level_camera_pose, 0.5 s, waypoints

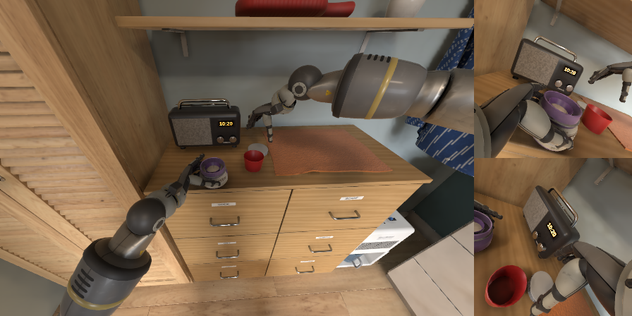R 73 254 466, -6 100 5, -64 -8 76, 81, tips 13 -11 103, 17 89 104, 3 89 105, -10 90 102, -24 88 86. L -75 331 352, 84 34 43, 40 17 -90, 81, tips 13 1 105, 19 -114 89, 2 -89 105, -12 -85 101, -23 -79 90. Camera 364, 0 61 79, 100 0 0
R518563366494600505436492576081t500500500i500500500m500500500r500500500l500500500 L481583338584534543540517410081t500500500i500500500m500500500r500500500l500500500

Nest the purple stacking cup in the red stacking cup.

R515560359490599508431487571080t500499500i500501500m500501500 L481583338584534543540517410075t498474500i500501501m501517501r502512502l500499500
